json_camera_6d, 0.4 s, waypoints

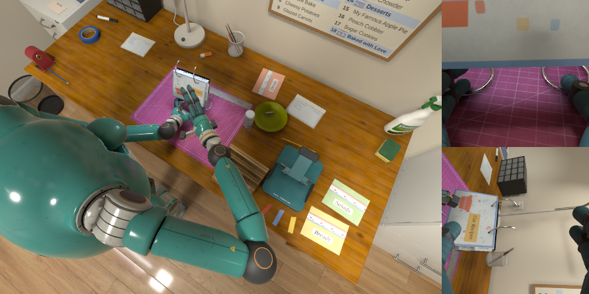R -113 -151 765, -46 -76 45, 2 -51 -86, 120, tips 0 -69 145, 12 68 146, -12 68 147. L -145 -219 1068, 36 -66 67, 91 41 -8, 100, tips 0 59 145, 12 -57 146, -12 -58 147. Base. Camera 948, -1 -35 -94
{"right": {"position": [-0.113, -0.151, 0.765], "rotation": [-0.886, 0.389, -0.251, 0.017, -0.514, -0.857], "gripper": 0.120, "thumb": [0.000, -0.069, 0.145], "index": [0.012, 0.068, 0.146], "middle": [-0.012, 0.068, 0.147]}, "left": {"position": [-0.145, -0.219, 1.068], "rotation": [0.225, -0.632, -0.742, 0.907, 0.414, -0.077], "gripper": 0.100, "thumb": [0.000, 0.059, 0.145], "index": [0.012, -0.057, 0.146], "middle": [-0.012, -0.058, 0.147]}, "base": [0.000, 0.000, 0.000]}

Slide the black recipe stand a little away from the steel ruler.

{"right": {"position": [-0.113, -0.151, 0.765], "rotation": [-0.886, 0.389, -0.251, 0.017, -0.514, -0.857], "gripper": 0.120, "thumb": [0.000, -0.069, 0.145], "index": [0.012, 0.068, 0.146], "middle": [-0.012, 0.068, 0.147]}, "left": {"position": [-0.145, -0.218, 1.072], "rotation": [0.225, -0.632, -0.742, 0.907, 0.414, -0.078], "gripper": 0.100, "thumb": [0.000, 0.059, 0.145], "index": [0.012, -0.058, 0.146], "middle": [-0.012, -0.059, 0.146]}, "base": [0.000, 0.000, 0.000]}
